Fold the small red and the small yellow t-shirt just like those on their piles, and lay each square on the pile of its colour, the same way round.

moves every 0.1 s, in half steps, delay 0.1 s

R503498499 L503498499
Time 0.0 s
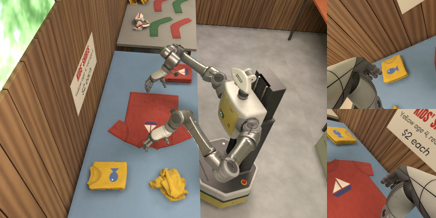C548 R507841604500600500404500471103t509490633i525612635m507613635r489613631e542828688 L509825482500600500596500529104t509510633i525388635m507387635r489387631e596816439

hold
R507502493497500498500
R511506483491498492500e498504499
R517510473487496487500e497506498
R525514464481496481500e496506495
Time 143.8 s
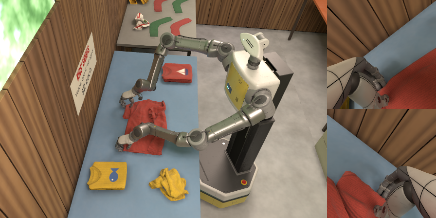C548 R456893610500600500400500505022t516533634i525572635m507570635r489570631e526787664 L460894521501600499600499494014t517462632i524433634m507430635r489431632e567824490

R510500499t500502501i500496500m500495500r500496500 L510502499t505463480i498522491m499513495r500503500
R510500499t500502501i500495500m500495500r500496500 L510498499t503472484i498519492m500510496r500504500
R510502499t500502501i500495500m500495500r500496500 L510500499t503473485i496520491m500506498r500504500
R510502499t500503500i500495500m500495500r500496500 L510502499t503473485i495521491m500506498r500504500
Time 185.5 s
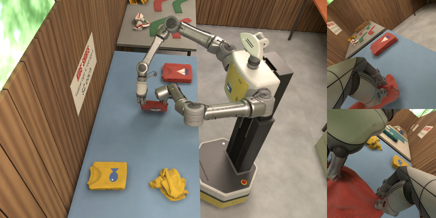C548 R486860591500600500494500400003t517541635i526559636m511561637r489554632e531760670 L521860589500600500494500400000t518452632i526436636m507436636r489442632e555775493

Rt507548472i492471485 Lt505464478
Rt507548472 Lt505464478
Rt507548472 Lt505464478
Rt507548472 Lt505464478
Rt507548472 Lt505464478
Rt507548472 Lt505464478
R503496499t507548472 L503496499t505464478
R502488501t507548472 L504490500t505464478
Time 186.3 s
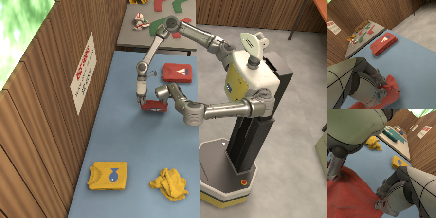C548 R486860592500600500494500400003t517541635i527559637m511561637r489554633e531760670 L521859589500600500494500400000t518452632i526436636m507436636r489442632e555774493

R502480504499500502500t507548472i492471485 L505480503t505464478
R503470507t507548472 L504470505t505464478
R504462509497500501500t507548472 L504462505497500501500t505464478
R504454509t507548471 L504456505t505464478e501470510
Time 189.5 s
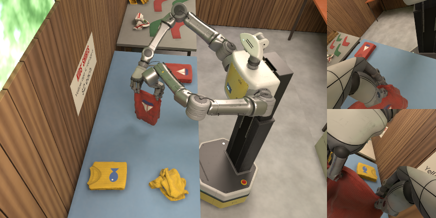C548 R478823581490598482454479414002t517542635i527559637m511562638r489552632e540742675 L508823564491598482454480414000t518452632i526436636m506436636r489442632e558759490

Rt507547472 Lt505463477 B496489488
Rt507547472 Lt505463477 B491479477
R502498511t507547472 Lt505463477 B487469467
Rt507547472 Lt505463477 B483460457
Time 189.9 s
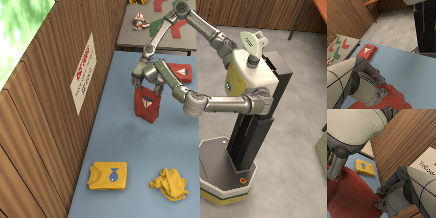C548 R479823595489598483450480416002t517542635i527559637m511562638r489552632e545742684 L508824576490598483450480416000t518452632i526436636m506436636r489443632e555759499

Rt507547472 Lt505463477 B480453449
Rt507547472 Lt505463477 B477449444
Rt507547472 Lt505463477 B475445439
Rt507547472 Lt505463477 B474443436
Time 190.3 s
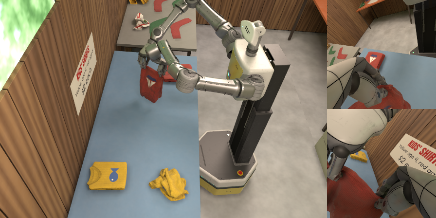C548 R489824655486598485435479427002t517542635i527559637m512563638r489552632e573742732 L515823631487598485435480427000t518452632i526436636m506436636r489443632e547759548

Rt507547472m494479489 Lt505463477 B474442435
Rt507547472 Lt505463477 B475443437
Rt507547472 Lt505463477 B476446441
Rt507547472 Lt505463477 B478451446
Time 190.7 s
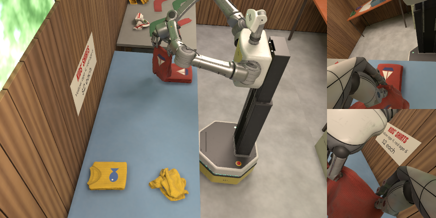C548 R509823706484598487423479439002t517542635i527560637m504562638r489551631e599742763 L530823678484598487424479439000t518452632i526436636m506436636r489443632e546759585

Rt507547472 Lt505463477 B481457452
Rt507547472 Lt505463477 B485464460
Rt507547472 Lt505463477 B489473470
Rt507547472 Lt505463477 B493483481
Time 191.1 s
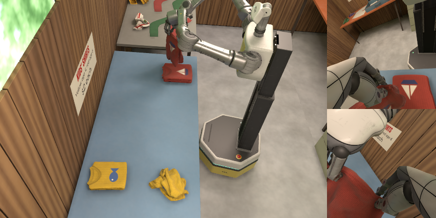C548 R532823746482598489416479451002t517542635i527560637m504562638r489551631e634742793 L550823716482598489416479451000t518452632i526436636m506436636r489443632e553759626

Rt507547472 Lt505463477 B497492492
Rt507547472 Lt505463477
Rt507547472 Lt505463477
Rt507547472 Lt505463477
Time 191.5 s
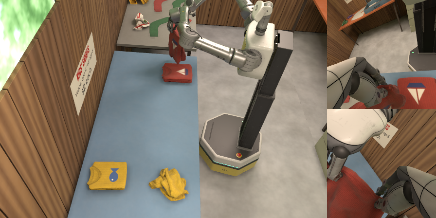C548 R534823749482598490415479452002t517542635i527560637m504562638r489551631e637742795 L551823718483598490415480452000t518452632i526436636m506436636r489443632e553759629

Rt507547472 Lt505463477
Rt507547472 Lt505463477
Rt507547472 Lt505463477
Rt507547472 Lt505463477
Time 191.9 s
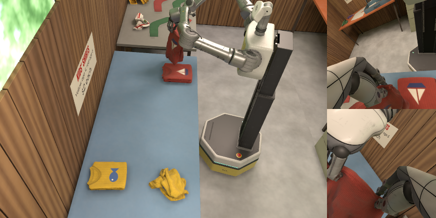C548 R535823750482598490415479452002t517542635i527560637m504562638r489551631e638742795 L551823719482598490415480452000t518452632i526436636m506436636r489443632e554759630

Rt507547472 Lt505463477
Rt507547472 Lt505463477
Rt507547472 Lt505463477
Rt507547472 Lt505463477
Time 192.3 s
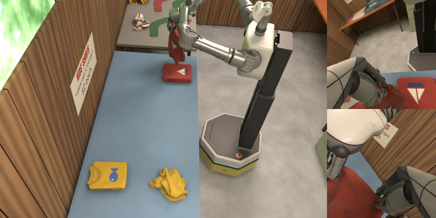C548 R534823749482598490415479452002t517542635i527560637m504562638r489551631e638742795 L551823719483598490415480452000t518452632i526436636m506436636r489443632e554759630

Rt507547472 Lt505463477
R502498497t507547472 L502498497t505463477
Rt507547472 Lt505463477
Rt507547472 Lt505463477
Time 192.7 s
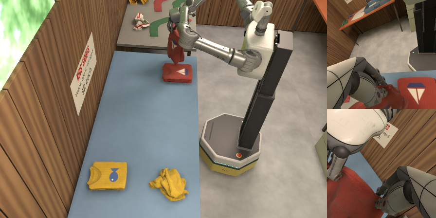C548 R534823749482598490415479452002t517542635i527560637m504562638r489551631e638742795 L551823719483598490415480452000t518452632i526436636m506436636r489443632e554759630

Rt507547472 Lt505463477
Rt507547472 Lt505463477
Rt507547472 Lt505463477
Rt507547472 Lt505463477
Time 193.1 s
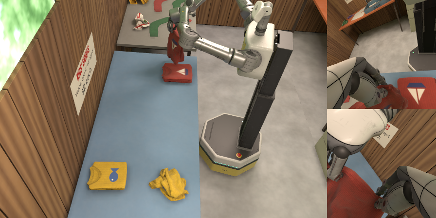C548 R534823749482598490415479452002t517542635i527560637m504562638r489551631e638742795 L551823719483598490415480452000t518452632i526436636m506436636r489443632e554759630

Rt507547472 Lt505463477
Rt507547472 Lt505463477
Rt507547472 Lt505463477
Rt507547472 Lt505463477
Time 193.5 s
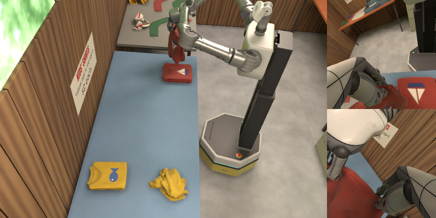C548 R534823749482598490415479452002t517542635i527560637m504562638r489551631e638742795 L551823719483598490415480452000t518452632i526436636m506436636r489443632e554759630

Rt507547472 Lt505463477
Rt507547472 Lt505463477
Rt507547472 Lt505463477
Rt507547472 Lt505463477
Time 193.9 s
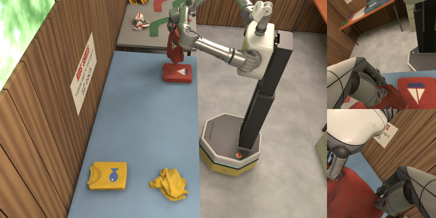C548 R534823749482598490415479452002t517542635i527560637m504562638r489551631e638742795 L551823719483598490415480452000t518452632i526436636m506436636r489443632e554759630

Rt507547472 Lt505463477
Rt507547472 Lt505463477
Rt507547472 Lt505463477
Rt507547472 Lt505463477
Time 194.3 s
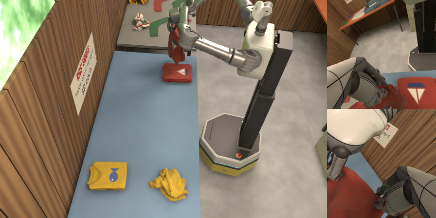C548 R534823749482598490415479452002t517542635i527560637m504562638r489551631e638742795 L551823719483598490415480452000t518452632i526436636m506436636r489443632e554759630

Rt507547472 Lt505463477
Rt507547472 Lt505463477
Rt507547472 Lt505463477
Rt507547472 Lt505463477
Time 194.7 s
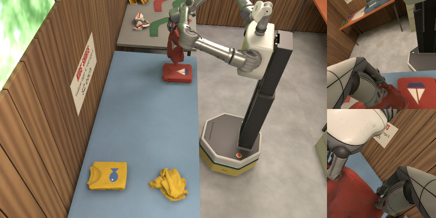C548 R534823749482598490415479452002t517542635i527560637m504562638r489551631e638742795 L551823719483598490415480452000t518452632i526436636m506436636r489443632e554759630

Rt507547472 Lt505463477
Rt507547472 Lt505463477
Rt507547472 Lt505463477
Rt507547472 Lt505463477
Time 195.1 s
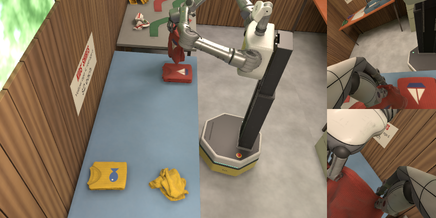C548 R534823749482598490415479452002t517542635i527560637m504562638r489551631e638742795 L551823719483598490415480452000t518452632i526436636m506436636r489443632e554759630

Rt507547472 Lt505463477
Rt507547472 Lt505463477
Rt507547472 Lt505463477
R499496497t507547472 L499498494t505463477
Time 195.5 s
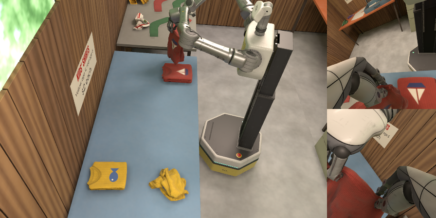C548 R534823749482598490415479452002t517542635i527560637m504562638r489551631e638742795 L551823719483598490415480452000t518452632i526436636m506436636r489443632e554759630

R495496492500502500500t507547472 L494498491500502500500t505463477
R490498489499504502500t507547472 L488498485499506502500t505463477
R485498486499508502500t507547472 L480498480499508502500t505463477
R480498483501510503500t507547472 L473498476501508503500t505463477
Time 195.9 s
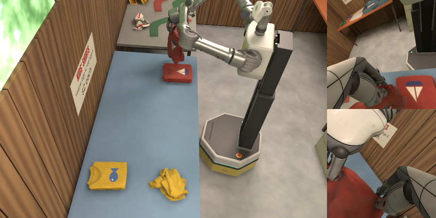C548 R533823748481598490414478454002t517542635i527560637m504562638r489551631e637742795 L549823717482598490414479454000t518452632i526436636m506436636r489443632e553759629

R478498479501510503500t507547472 L466498471500510504500t505463477
R475496477498512503500t507547472 L463498469498512503500t505463477
R475496477500512504500t507547472 L462498471498512503500t505463477
R475498477500512504500t507547472 L462498471498512503500t505463477e500504500
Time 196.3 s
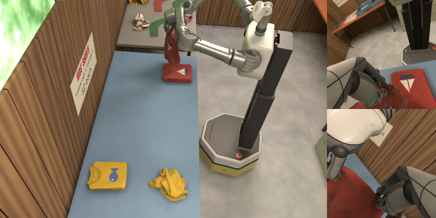C548 R526823743478597491410476462002t517542635i527560637m504562638r489551631e630741791 L539823711479597491410477462000t518452632i526436636m506436636r489443632e552761627

R475496477500512504500t507547472 L462498471500512504500t505463477e500502500
R475496477500512504500t507547472 L462498471498512506500t505463477
R475498477500514504500t507547472 L460498470498512506500t505463477
R475498477500514504500t507547472 L462496471500512504500t505463477
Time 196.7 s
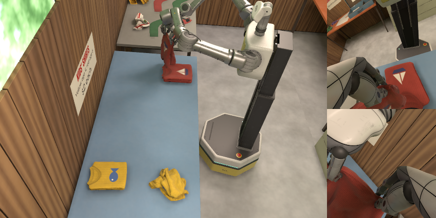C548 R520823739475596492408473471002t517543635i527560637m504562638r489551631e624739786 L530823705475596492408473471000t518452632i526436636m506436636r489443632e552761625

R475498477500512504500t507546472 L462498471498512503500t505463477
R473498478500512504500t507546472 L461498472497512505500t505463477
R475498477500512504500t507546472 L461500472498512506500t505463477
R476500478500512504500t507546472 L461502472498512506500t505463477
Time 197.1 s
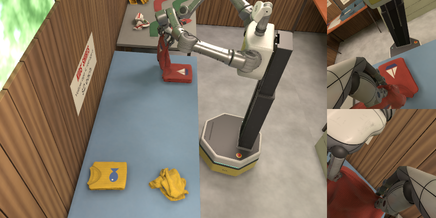C548 R514823735472596493407471479002t517543634i527560637m504562638r489551631e619739782 L522823700472596494407471479000t518452632i526436636m506436636r489443632e552762625

R476502478498514506500t507546472 L461504472500514504500t505463477e502506511
R475506477501514506500t507546472 L461504475500512504500t505463477
R475508477501512506500t507546472 L460506474498512506500t505463477
R476508478501512506500t507546472 L460510474498512506500t505463477
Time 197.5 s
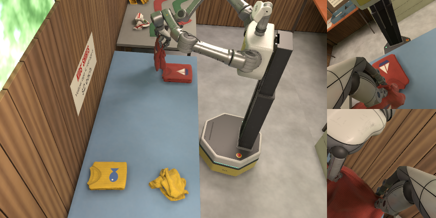C548 R508825730468595496406468488002t517543634i527560637m504562638r489551631e613739777 L512825695468595496406468488000t518452632i526436636m506436636r489443632e552763626

R476510478500512504500t507546472e466524478 L461510475500512504500t505463477
R476514478500512504500t507546472e467534484 L463512476501512506500t505463477
R480518480500512507500t507546472e468542487 L465518477500512507500t505463477
R486524481499512509500t507546472e472548492 L473526478499510509500t505463477
